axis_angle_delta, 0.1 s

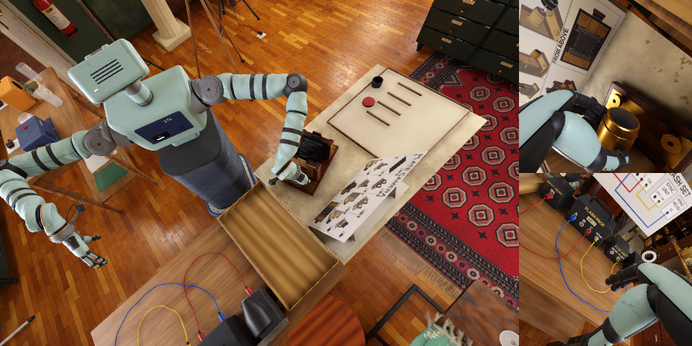R 460 -341 320, 0 0 -100, 98 17 0, 81, tips 13 -10 103, 18 89 104, 3 90 105. L 410 418 104, -57 9 -82, -71 -56 43, 39, tips 13 -12 104, 20 -64 105, 5 -64 105. Base. Camera 788 295 1037, -45 -3 -89, 34 92 -20

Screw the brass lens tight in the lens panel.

right position: 0.0 0.0 0.0; rotation: 0.86 0.51 0.02 0.1; thumb: 0.0 0.0 0.0
left position: 0.1 0.0 0.0; rotation: -0.62 0.78 0.00 19.1; gripper: 2.4; thumb: 0.0 -0.8 -0.1; index: 0.0 0.4 -0.1; middle: 0.0 0.4 -0.1
base: 0.0 0.0 0.0
